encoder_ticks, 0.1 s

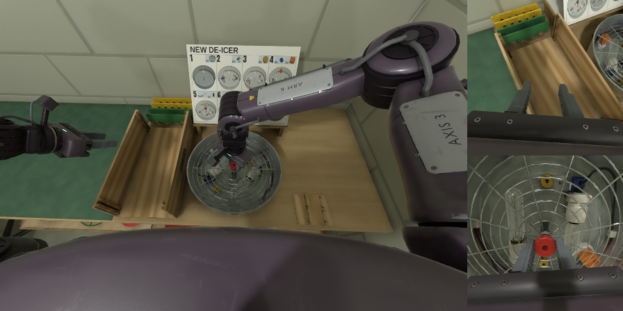R joints 100 5 -120 95 -60 7 -144, 425 11 107, 0 0 -100, 61 80 0, 32. L joints 39 118 -60 124 -23 16 -97, 425 405 250, 56 -32 -77, -50 -87 0, 43. Torso joints 850. Base. Camera 123 5 685, 51 1 -86, 3 -100 0
3182,2110,678,3127,1366,2127,410,32,2487,3386,1361,3455,1784,2232,940,43,850,0,0,2048

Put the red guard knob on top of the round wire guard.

3171,2112,690,3120,1353,2120,476,27,2487,3385,1362,3454,1783,2232,940,43,850,0,0,2048
